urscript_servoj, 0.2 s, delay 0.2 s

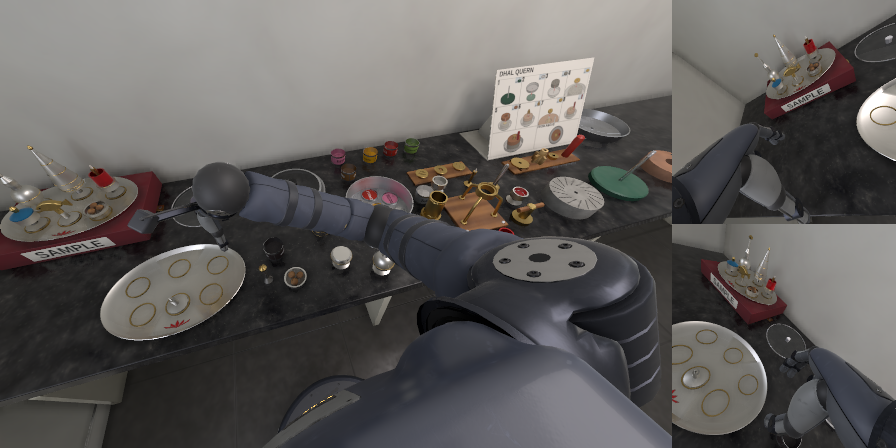R joints 48 15 -50 114 23 -101 58, 515 -5 175, 2 13 -99, 100 6 3, 64, tips 15 8 124, 23 87 126, 6 86 125, -10 40 66, -22 39 60. L joints 27 51 0 96 50 -83 5, 562 450 173, 0 0 -100, -100 0 0, 96, tips 15 12 123, 23 -106 124, 6 -106 125, -10 -40 66, -22 -39 60. Torso joints 801. Base. Head -34 52. Camera 113 -42 605, 51 -35 -79, -56 -83 0
servoj([0.8403, 0.2651, -0.8808, 1.9928, 0.3972, -1.7633, 1.0209]) # right
rq_move(86) # right
set_thumb([0.015, 0.008, 0.124]) # right
set_index([0.023, 0.087, 0.126]) # right
set_middle([0.006, 0.086, 0.125]) # right
set_ring([-0.010, 0.040, 0.066]) # right
set_little([-0.022, 0.039, 0.060]) # right
servoj([0.4645, 0.8817, -0.0083, 1.6828, 0.8715, -1.4507, 0.0915]) # left
rq_move(0) # left
set_thumb([0.015, 0.012, 0.123]) # left
set_index([0.023, -0.106, 0.124]) # left
set_middle([0.006, -0.106, 0.125]) # left
set_ring([-0.010, -0.040, 0.066]) # left
set_little([-0.022, -0.039, 0.060]) # left
set_torso([0.801])
set_base([0.000, 0.000, 0.0000])
set_head([-0.5948, 0.9064])

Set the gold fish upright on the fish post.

servoj([0.7728, 0.4408, -0.7587, 2.1529, 0.4024, -1.9062, 1.1106]) # right
set_ring([-0.010, 0.041, 0.065]) # right
set_little([-0.021, 0.039, 0.059]) # right
servoj([0.4650, 0.8825, -0.0079, 1.6841, 0.8718, -1.4520, 0.0921]) # left
set_ring([-0.010, -0.041, 0.066]) # left
set_base([0.000, 0.000, 0.0005])
